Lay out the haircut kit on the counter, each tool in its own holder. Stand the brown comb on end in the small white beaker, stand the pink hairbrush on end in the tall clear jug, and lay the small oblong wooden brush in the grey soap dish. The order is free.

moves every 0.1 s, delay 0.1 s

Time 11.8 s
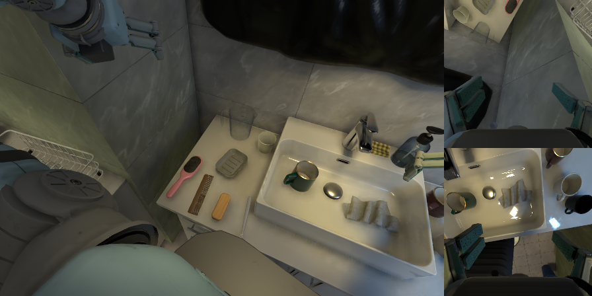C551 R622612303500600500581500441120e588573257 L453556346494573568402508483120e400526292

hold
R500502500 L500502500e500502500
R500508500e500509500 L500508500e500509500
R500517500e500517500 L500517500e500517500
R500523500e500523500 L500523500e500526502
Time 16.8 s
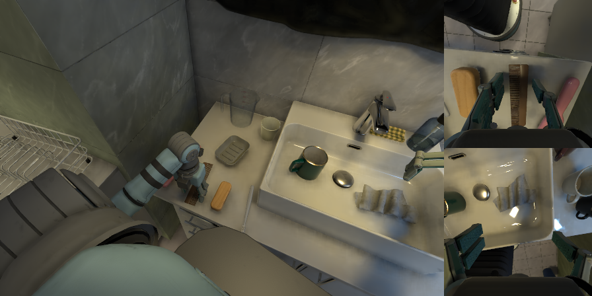C551 R622612303500600500581500441120e588573257 L477665328500600500405500532056e437620285

L500505500
L500505500
L500505499
L500505499
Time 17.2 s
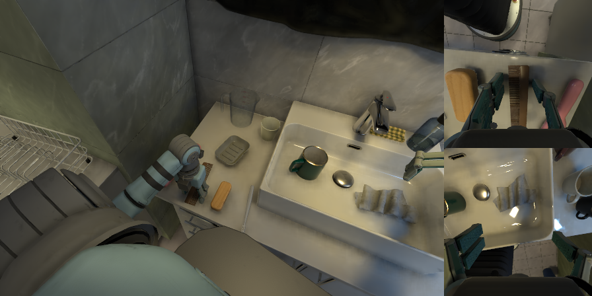C551 R622612303500600500581500441120e588573257 L477667328500600500405500532056e437620285

L500500500
hold
hold
hold
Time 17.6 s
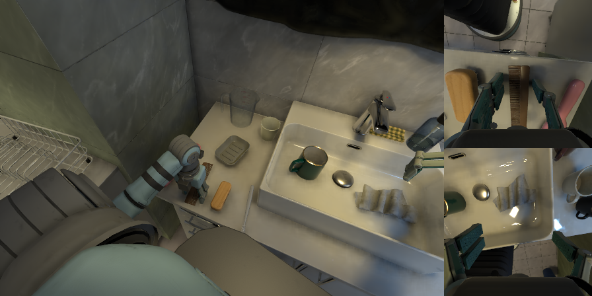C551 R622612303500600500581500441120e588573257 L477667328500600500405500532056e437620285

hold
hold
hold
L499499500500500500478
hold
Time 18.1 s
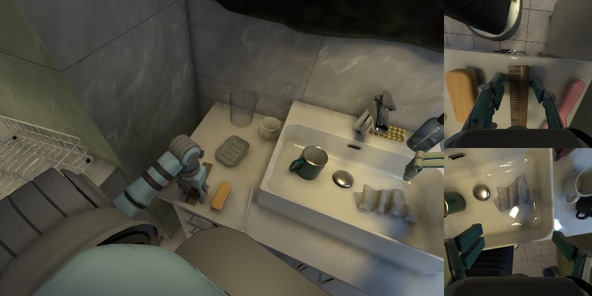C551 R622612303500600500581500441120e588573257 L477667328500600500405500532052e437620285

L500500500
hold
hold
hold
L502493500500498498500
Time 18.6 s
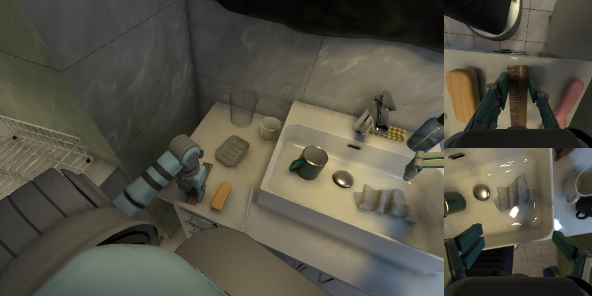C551 R622612303500600500581500441120e588573257 L477666328500600500405500532039e437620285

L505485501501496496500
L508481502502493493500
L510480503502490490500
L511481504502488488500
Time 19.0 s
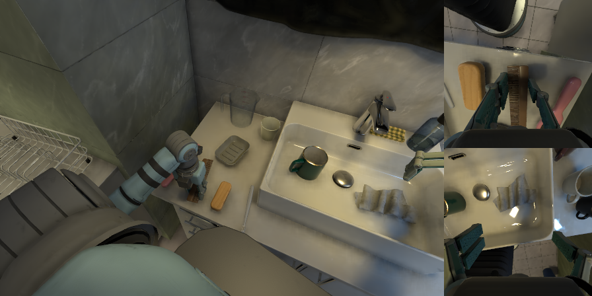C551 R622612303500600500581500441120e588573257 L479660329507600503403506525039e432617287

L510484505501486487500
L511485505500485487500
L512484506500485487500
L512484507499486487500
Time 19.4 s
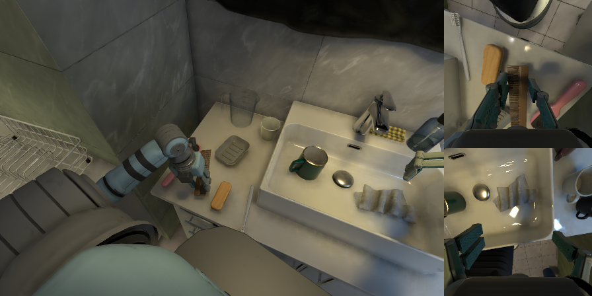C551 R622612303500600500581500441120e588573257 L484653331524597508403524504039e424611291

L512484508498485488500
L513484509498485488500
L514484509498485488500
L514484510497485488500
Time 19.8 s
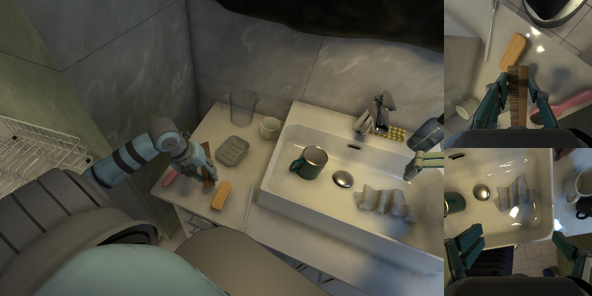C551 R622612303500600500581500441120e588573257 L489646335538592512410540482039e419606294

L515483512496485489500
L516483513496485489500
L517484513496484489500
L517484514496485490500
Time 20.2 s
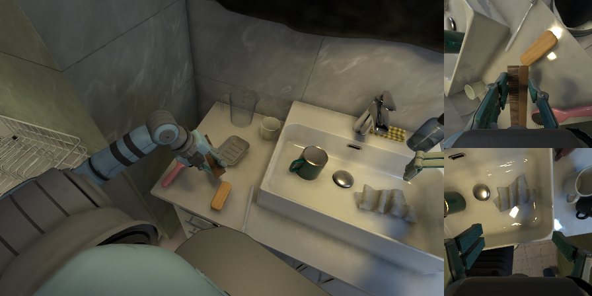C551 R622612303500600500581500441120e588573257 L496639340549585517424552460039e420605297

L517484515495485490500
L518484517495485490500
L519484518495485490500
L519484519495484490500
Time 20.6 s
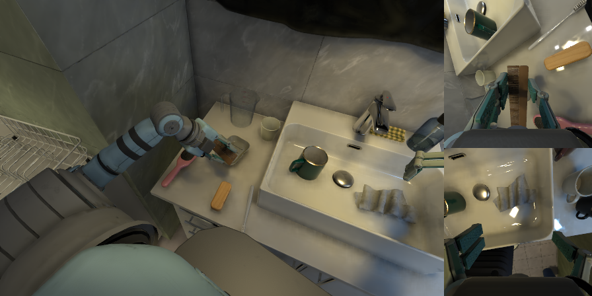C551 R622612303500600500581500441120e588573257 L504632347557579522444557441039e427607300

L520484519495484490500
L520485520495484491500
L519486521495484491500
L519487521494485491500
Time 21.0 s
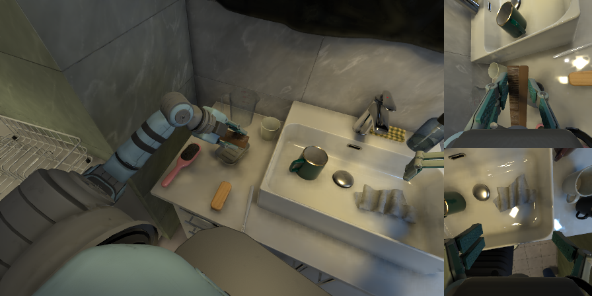C551 R622612303500600500581500441120e588573257 L512625356562573530468557425039e438611303

L520488521494484491500
L519489521495484491500
L518489521495484491500
L517490520495484491500
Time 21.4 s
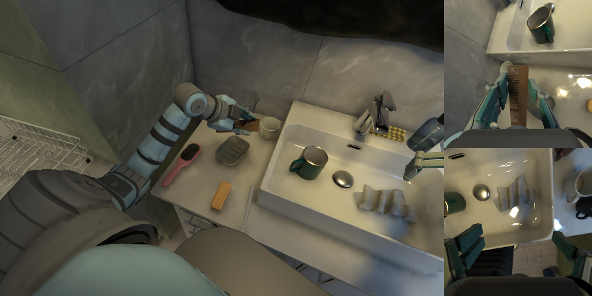C551 R622612303500600500581500441120e588573257 L521620365564568537495552415039e450612306

L516492520495484491500
L515493519496484491500
L515493518496484492500
L514494518496484492500
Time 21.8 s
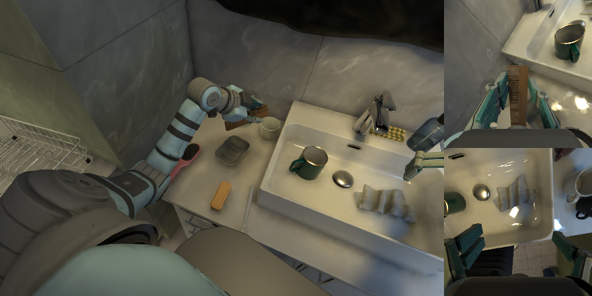C551 R622612303500600500581500441120e588573257 L528617374563563547522544413039e461612307

L514495518496483491500
L513496517496483491500
L513496516497484491500
L512496516498484491500
